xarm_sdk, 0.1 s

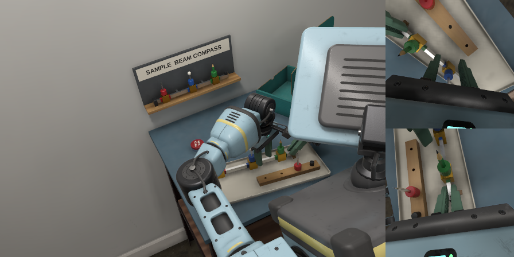R 576 -138 30, 12 63 -77, 98 -18 1, 7. L 563 -18 69, 0 -1 -100, -38 93 -1, 39. Base. Camera -177 389 898, 76 -20 -62, -38 -91 -17
right.set_servo_cartesian([575.8, -137.7, 30.4, 179.4, -40.0, 80.3])
right.set_gripper_position(56)
left.set_servo_cartesian([562.9, -18.4, 69.3, -179.5, -0.4, -158.0])
left.set_gripper_position(303)
base.move(0.0, 0.0, 0.0)

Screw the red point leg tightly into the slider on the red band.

right.set_servo_cartesian([576.0, -137.8, 30.4, 179.4, -40.0, 80.3])
right.set_gripper_position(2)
left.set_servo_cartesian([545.3, -36.8, 74.3, -179.6, -0.9, -149.5])
base.move(0.2, -0.1, 0.0)
